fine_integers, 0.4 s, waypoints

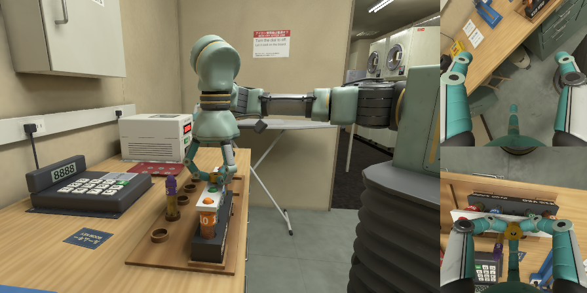R 443 -293 122, 0 0 -100, 85 52 0, 24, tips 0 -20 132, 17 9 132, -17 10 132. L 379 179 265, 48 -55 -68, -78 -62 -4, 142, tips 0 82 147, 71 -41 147, -71 -41 147. Base. Camera 646 121 308, -44 -86 -23, -89 46 0
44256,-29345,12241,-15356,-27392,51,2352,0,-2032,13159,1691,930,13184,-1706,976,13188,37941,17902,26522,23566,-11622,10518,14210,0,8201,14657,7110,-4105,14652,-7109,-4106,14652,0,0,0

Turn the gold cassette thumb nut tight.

44267,-29369,12318,-19445,-24643,59,903,0,-1732,13059,991,830,12884,-1111,578,12796,37922,17912,26528,23569,-11628,10520,14210,0,8202,14656,7110,-4105,14652,-7110,-4106,14652,2,-3,1
